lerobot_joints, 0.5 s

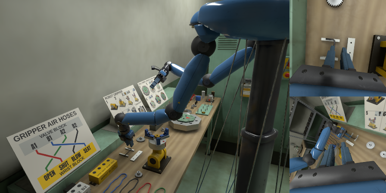R joints -26 41 71 59 -94 156, 534 222 1215, -27 82 -51, 80 -10 -59, 22. L joints 46 16 68 21 -89 71, 431 468 877, 19 -31 -93, -88 -47 -2, 20. Torso joints 832. Base. Camera -613 924 1542, 84 -46 -29, -49 -87 -3
{"right_j1.pos": -26.2, "right_j2.pos": 40.8, "right_j3.pos": 70.8, "right_j4.pos": 59.1, "right_j5.pos": -94.5, "right_j6.pos": 155.9, "right_grip.pos": 24, "left_j1.pos": 46.1, "left_j2.pos": 15.5, "left_j3.pos": 68.2, "left_j4.pos": 20.7, "left_j5.pos": -89.3, "left_j6.pos": 70.6, "left_grip.pos": 21, "t1.pos": 832.0, "forward.pos": 0.0, "left.pos": 0.0, "turn_left.pos": 0.0}

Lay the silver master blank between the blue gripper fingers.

{"right_j1.pos": -26.3, "right_j2.pos": 40.8, "right_j3.pos": 70.8, "right_j4.pos": 59.0, "right_j5.pos": -94.4, "right_j6.pos": 155.9, "right_grip.pos": 24, "left_j1.pos": 23.3, "left_j2.pos": -1.6, "left_j3.pos": 100.7, "left_j4.pos": 5.3, "left_j5.pos": -91.3, "left_j6.pos": 70.8, "left_grip.pos": 13, "t1.pos": 832.0, "forward.pos": -0.1, "left.pos": 0.0, "turn_left.pos": 0.0}
